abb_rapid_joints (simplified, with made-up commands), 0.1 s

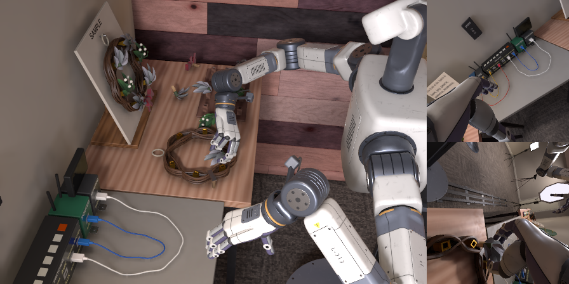R joints 56 48 -62 110 99 -62 -86, 480 -79 90, 41 30 -86, -58 81 1, 43, tips 15 16 124, 24 73 125, 6 73 125, -10 42 56, -22 41 51. L joints -14 76 52 131 83 -96 30, 381 402 284, 0 0 -100, -100 0 0, 96, tips 15 12 123, 21 -106 124, 4 -106 125, -13 -107 122, -28 -104 102. Torso joints 659. Base. Camera 371 1054 1141, 8 -75 -66, -99 -12 1
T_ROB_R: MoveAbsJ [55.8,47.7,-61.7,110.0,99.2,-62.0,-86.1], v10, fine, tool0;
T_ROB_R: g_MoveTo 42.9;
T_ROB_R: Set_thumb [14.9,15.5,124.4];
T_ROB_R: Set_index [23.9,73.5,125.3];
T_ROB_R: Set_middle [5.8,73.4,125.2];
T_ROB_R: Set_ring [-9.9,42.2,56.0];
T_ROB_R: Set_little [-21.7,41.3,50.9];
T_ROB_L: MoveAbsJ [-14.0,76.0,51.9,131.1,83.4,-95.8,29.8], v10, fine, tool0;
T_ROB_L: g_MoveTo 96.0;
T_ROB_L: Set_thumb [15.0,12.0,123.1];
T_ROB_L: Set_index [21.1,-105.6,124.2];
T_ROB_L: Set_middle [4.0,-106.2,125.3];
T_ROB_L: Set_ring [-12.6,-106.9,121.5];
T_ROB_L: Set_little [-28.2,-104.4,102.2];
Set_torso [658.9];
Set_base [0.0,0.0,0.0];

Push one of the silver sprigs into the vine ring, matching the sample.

T_ROB_R: MoveAbsJ [53.6,48.0,-61.4,109.6,99.9,-60.1,-87.9], v100, fine, tool0;
T_ROB_R: g_MoveTo 27.6;
T_ROB_R: Set_thumb [15.9,34.4,121.4];
T_ROB_R: Set_index [22.9,64.5,124.3];
T_ROB_R: Set_middle [5.8,64.4,123.2];
T_ROB_R: Set_ring [-10.0,42.2,55.9];
T_ROB_R: Set_little [-21.0,40.5,51.6];
